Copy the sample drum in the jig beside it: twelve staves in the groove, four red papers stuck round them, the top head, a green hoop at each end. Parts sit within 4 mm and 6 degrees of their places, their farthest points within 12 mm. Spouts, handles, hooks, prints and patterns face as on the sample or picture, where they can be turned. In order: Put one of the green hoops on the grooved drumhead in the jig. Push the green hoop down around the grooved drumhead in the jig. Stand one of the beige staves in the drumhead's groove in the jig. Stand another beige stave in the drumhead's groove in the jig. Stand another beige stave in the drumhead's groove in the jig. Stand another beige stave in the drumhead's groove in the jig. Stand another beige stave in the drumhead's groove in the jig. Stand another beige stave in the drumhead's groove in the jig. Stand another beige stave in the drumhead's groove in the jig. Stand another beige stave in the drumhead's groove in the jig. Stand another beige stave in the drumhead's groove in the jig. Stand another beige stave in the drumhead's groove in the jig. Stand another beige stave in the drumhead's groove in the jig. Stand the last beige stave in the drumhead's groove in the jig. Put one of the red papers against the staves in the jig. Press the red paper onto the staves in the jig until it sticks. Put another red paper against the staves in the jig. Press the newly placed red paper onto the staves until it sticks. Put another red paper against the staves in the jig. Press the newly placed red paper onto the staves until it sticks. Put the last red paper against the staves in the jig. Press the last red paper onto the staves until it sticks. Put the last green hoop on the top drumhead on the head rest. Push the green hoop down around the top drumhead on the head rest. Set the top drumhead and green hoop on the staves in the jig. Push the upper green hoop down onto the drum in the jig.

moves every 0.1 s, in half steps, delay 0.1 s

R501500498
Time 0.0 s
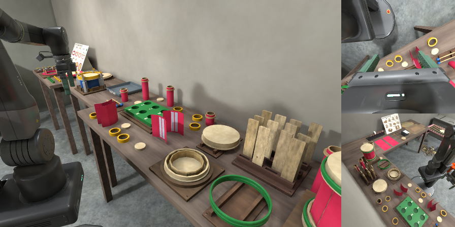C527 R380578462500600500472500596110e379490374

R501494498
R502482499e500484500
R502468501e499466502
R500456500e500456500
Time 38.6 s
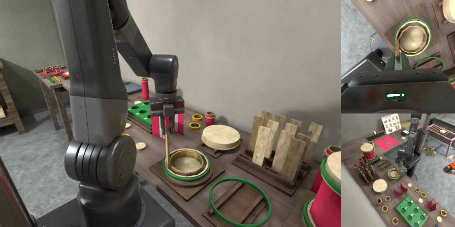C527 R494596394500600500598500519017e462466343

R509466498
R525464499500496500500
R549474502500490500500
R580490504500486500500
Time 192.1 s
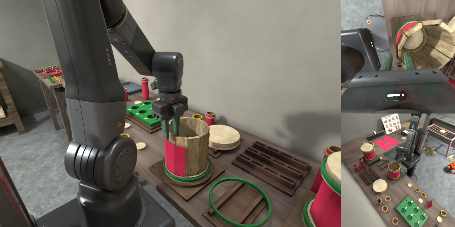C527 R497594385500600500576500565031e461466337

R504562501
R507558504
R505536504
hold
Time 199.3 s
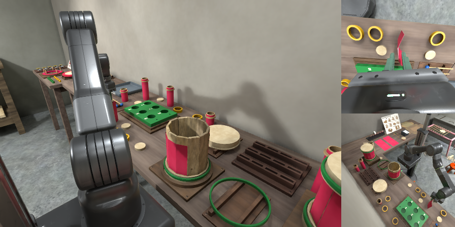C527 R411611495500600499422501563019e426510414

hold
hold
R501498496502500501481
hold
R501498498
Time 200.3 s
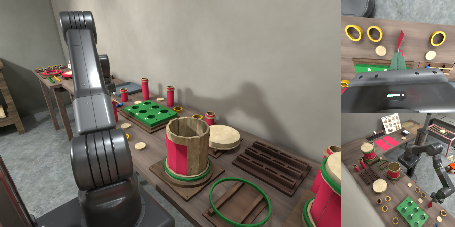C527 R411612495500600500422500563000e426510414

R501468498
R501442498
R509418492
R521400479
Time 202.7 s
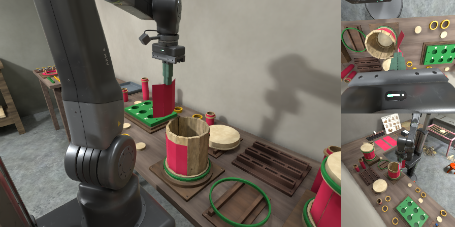C527 R497555409496600503431495573000e459466331

R592474412499504498500
R592480410500504500500
R589498413500504500500
R583518420498504499500
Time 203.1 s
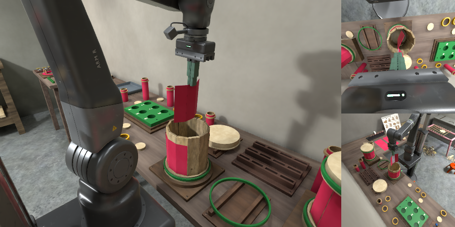C527 R516551389496600504434494575000e454466326

R566544438
R543572460
R522596481
R510616494
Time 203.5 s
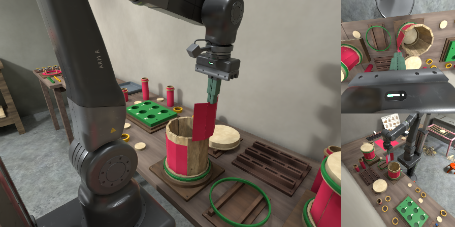C527 R528563378496600504435495576000e457466332

R502624501
R500620500
R500602500
R500578500
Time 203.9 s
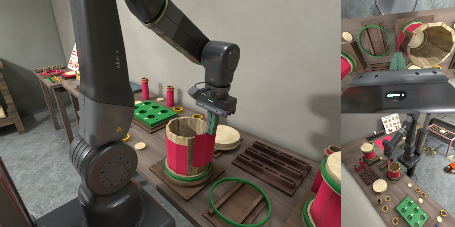C527 R529589377496600503435495576000e469467343

R498548499
hold
R498502499
hold
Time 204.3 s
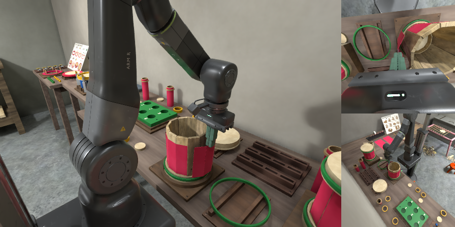C527 R529598377496600503435495576000e477468349

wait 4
R499500502
hold
hold
hold
R494502507502502501500
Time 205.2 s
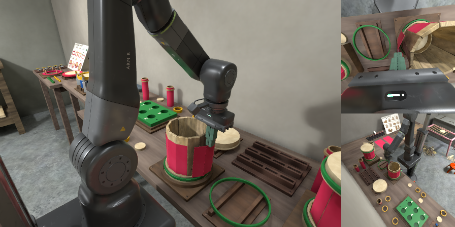C527 R529598378496600503435495576000e477468349

R488506513
R487508515502500501500
R490508512
R494508507
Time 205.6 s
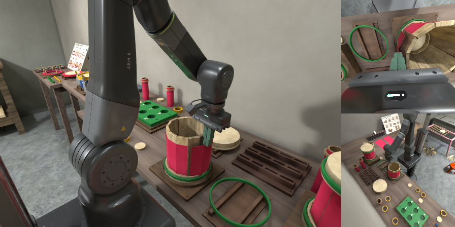C527 R527599380496600504435494576000e477469350

R498506501
hold
hold
R498500499
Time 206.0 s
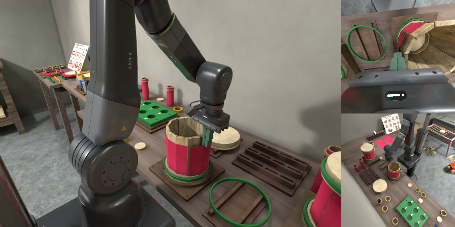C527 R526600381496600504435494576000e478469351

hold
hold
hold
R500500500500500500510
R500500500500500500507
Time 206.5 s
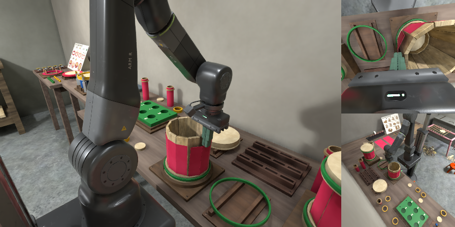C527 R526600381496600504435494576000e478469352

hold
hold
hold
hold
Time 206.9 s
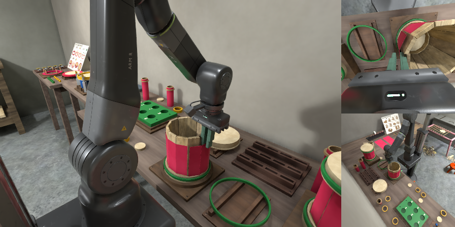C527 R526600381496600504435494576004e478469352

hold
R499498498
hold
hold
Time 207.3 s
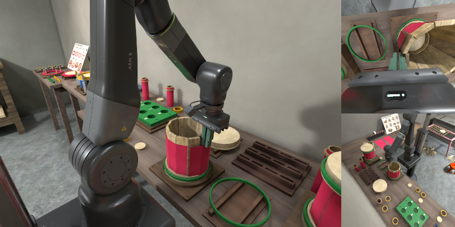C527 R526600381496600504435494576004e478469352

hold
R497500503510500509500
R495500505518500516500
R497498503514500510500
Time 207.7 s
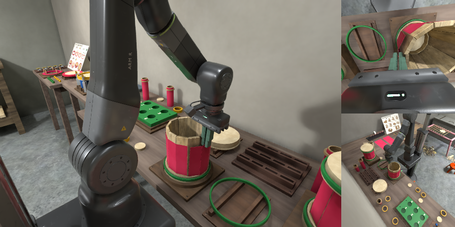C527 R526600381493600507435490576004e478469351

R500494500505500504500
R498490499
R502488494498500499500
R516494480492500491500
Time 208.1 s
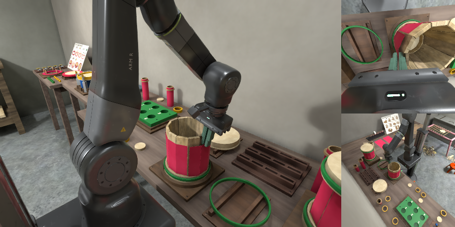C527 R526599381488598513436482575004e479469350

R530504467485500485500
R525520472488500490500
R510530486495500496500
R497526503
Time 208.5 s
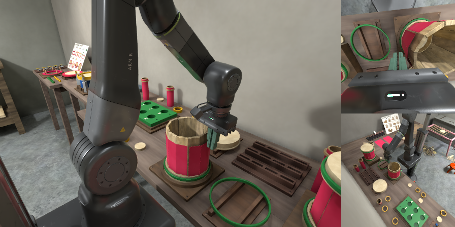C527 R530600376495600506435492576004e480469350

R487514515
R485506517
R488502513
hold
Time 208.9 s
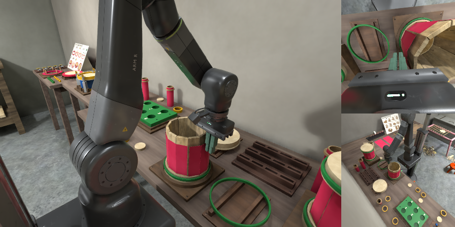C527 R529604378495600505435493576004e482470354

hold
hold
R501484496
R502466494
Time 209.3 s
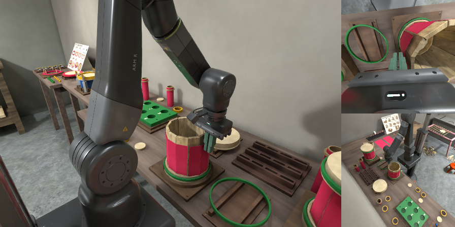C527 R528604379495600505435493576004e482470354

R499438498499500498500
R497420503497500497500
R495442503
R498480501
